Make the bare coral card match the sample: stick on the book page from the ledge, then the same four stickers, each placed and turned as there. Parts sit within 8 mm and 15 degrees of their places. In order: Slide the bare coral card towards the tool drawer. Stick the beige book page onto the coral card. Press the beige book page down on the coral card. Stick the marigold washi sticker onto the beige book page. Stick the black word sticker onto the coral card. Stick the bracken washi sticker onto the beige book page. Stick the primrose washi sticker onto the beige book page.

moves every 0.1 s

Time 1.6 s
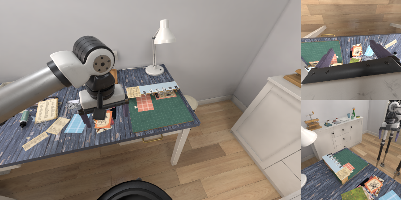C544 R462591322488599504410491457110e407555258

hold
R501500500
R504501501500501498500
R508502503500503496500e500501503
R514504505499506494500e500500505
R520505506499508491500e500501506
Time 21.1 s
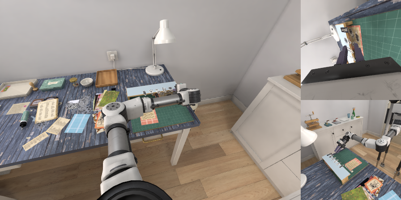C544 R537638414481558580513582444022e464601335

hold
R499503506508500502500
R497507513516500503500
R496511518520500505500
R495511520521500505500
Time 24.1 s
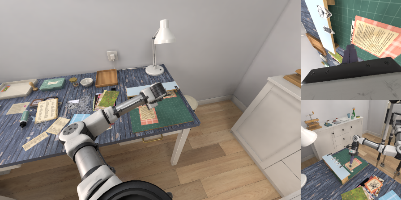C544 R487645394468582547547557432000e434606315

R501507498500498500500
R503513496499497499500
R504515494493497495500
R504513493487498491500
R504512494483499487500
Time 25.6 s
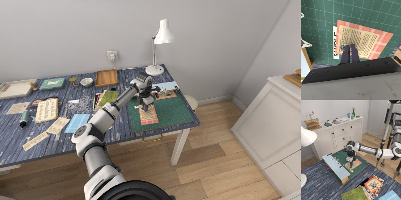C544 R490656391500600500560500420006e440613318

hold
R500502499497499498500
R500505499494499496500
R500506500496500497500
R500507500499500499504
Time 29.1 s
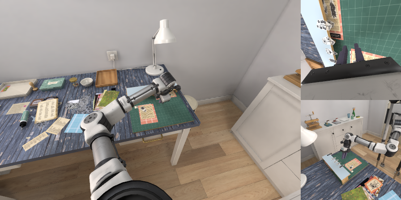C544 R515645404490590542539542418022e448605326

R552488519522508509500e531490520
R553489519522507510500e534488520
R552488520522507510500e540489520
R550489519521506510500e541491517
R541490515517505509500e537493513
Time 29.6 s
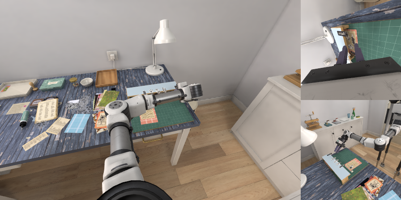C544 R542639414483565574518576438022e467600336

R530493511513503507500e529494509
R515496506e515498504
R505499502502501501500e504500501
hold
hold
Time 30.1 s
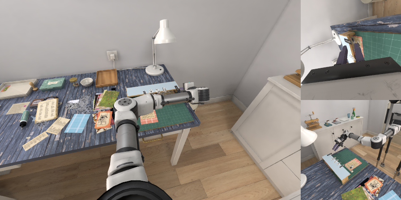C544 R548638416481558580513582444022e475598339

R498504506508500502500
R496509513516500504500
R495512518520500505500
R494511520521500504500
R495509518516500503500
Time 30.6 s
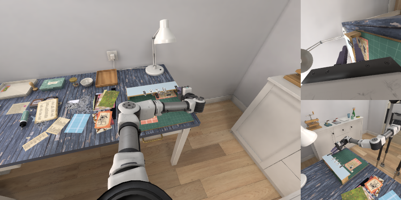C544 R546643424478531593507595470022e477603338

R496506515508500502478e506503500
R498502509503500501500e504498501
hold
hold
hold
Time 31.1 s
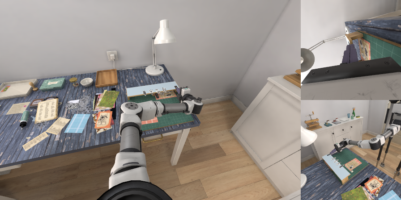C544 R545644427478526594506597475000e479604338

hold
hold
hold
R499491497499500500500
R497482491497502502500
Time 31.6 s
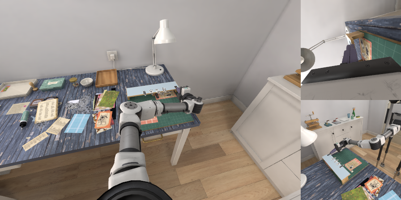C544 R545641426478527594506596474000e478603338

R490482474489507506500
R482489459482511511500e454474493
R478493454480514512500e453471490
R478496457480516511500e454472486
R477499461480518510500e455472482
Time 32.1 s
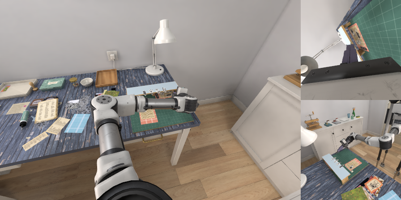C544 R536636406492552585480582447000e457591334

R476502463480520510500
R473505465479524509500
R470507466479528507500
R467509467479532505500
R466510467480535503500
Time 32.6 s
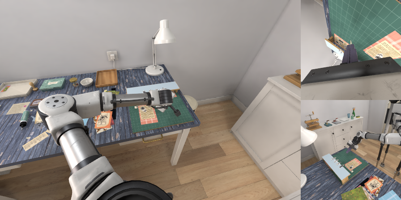C544 R520639387519580557440556442000e432576318

R468509471484534500500
R471508476487532497500
R473508478490531494500
R473508479492529493500
R476507481494526492500
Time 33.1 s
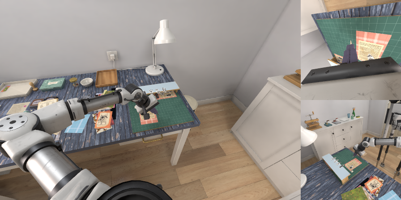C544 R505644374548585522420553473000e417575299

R482506485495521492500
R489504491497514495500
R495502496499506498500
hold
hold
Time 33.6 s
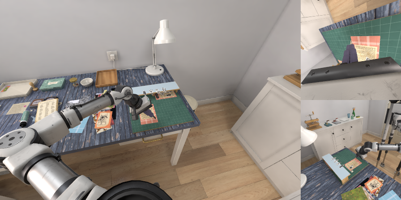C544 R501645371556582511420557485000e413585294

R499507500
R496513499499500503500e501500502
R494515499498500510500e505484511
R493513499497500517500e511470520
R493511499496500521500e517464526
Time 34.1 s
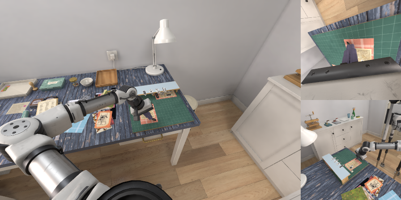C544 R499651370542591508411542483000e416579298

R494510499496500523500
R496509500496500524500
R497508500496500522500
R498506500497500518500
R499505500498500514510e524485521
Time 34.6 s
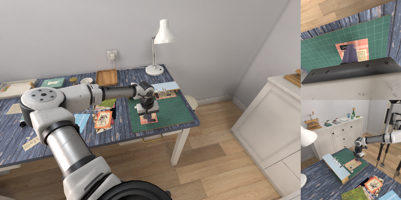C544 R497655370505600501402505481000e429565313

R500503501499500509508
hold
hold
hold
R500502499499500503500
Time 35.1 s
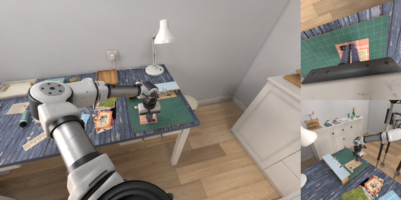C544 R497656370499600500402499481006e433563317

R500505499498500507500
R500506500
R500506500500500502504
R498505500
R497505500500500500509
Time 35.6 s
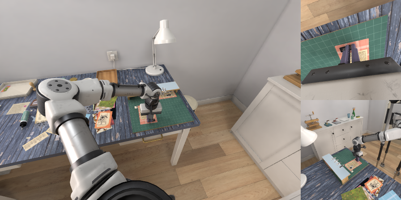C544 R497657370494600499402493481006e436563320

R496504499
R496504499500500500514
R498505500500500500500
R499505500500500500505
R498505500
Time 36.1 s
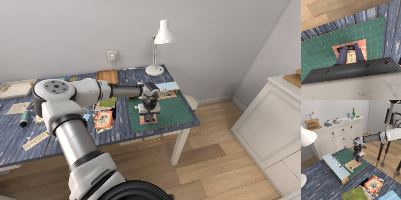C544 R495657370494600499402494481024e435563318

R499505500
R499505500
hold
hold
R500500500500500500508
